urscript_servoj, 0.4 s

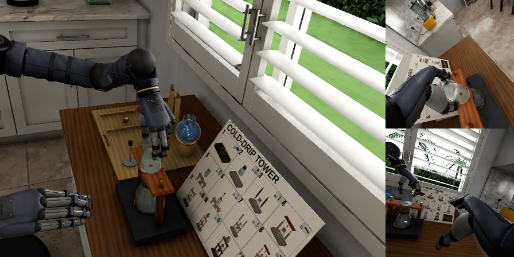R joints 67 66 -61 112 -93 25 -160, 578 -166 1040, 30 61 -73, 76 30 57, 96, tips 15 -12 123, 21 106 124, 4 106 125, -13 107 122, -28 104 102. L joints 72 32 -45 86 67 -86 1, 630 147 1003, 1 2 -100, -76 65 0, 53, tips 15 -13 124, 24 -81 126, 6 -80 125, -10 -43 56, -22 -42 51. Torso joints 614. Base. Camera 916 -548 1562, -21 81 -55, 94 31 10
servoj([1.1633, 1.1550, -1.0603, 1.9507, -1.6245, 0.4296, -2.7912]) # right
rq_move(0) # right
set_thumb([0.015, -0.012, 0.123]) # right
set_index([0.021, 0.106, 0.124]) # right
set_middle([0.004, 0.106, 0.125]) # right
set_ring([-0.013, 0.107, 0.122]) # right
set_little([-0.028, 0.104, 0.102]) # right
servoj([1.2573, 0.5532, -0.7879, 1.5010, 1.1696, -1.4956, 0.0149]) # left
rq_move(115) # left
set_thumb([0.015, -0.013, 0.124]) # left
set_index([0.024, -0.081, 0.126]) # left
set_middle([0.006, -0.080, 0.125]) # left
set_ring([-0.010, -0.043, 0.056]) # left
set_little([-0.022, -0.042, 0.051]) # left
set_torso([0.614])
set_base([0.000, 0.000, 0.0000])

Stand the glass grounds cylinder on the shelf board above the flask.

servoj([1.2560, 0.5535, -0.7884, 1.5017, 1.1690, -1.4952, 0.0150]) # left
rq_move(81) # left
set_thumb([0.015, -0.005, 0.124]) # left
set_index([0.024, -0.089, 0.125]) # left
set_middle([0.006, -0.088, 0.125]) # left
set_ring([-0.010, -0.042, 0.057]) # left
set_little([-0.021, -0.041, 0.052]) # left
set_base([0.000, 0.000, 0.0001])
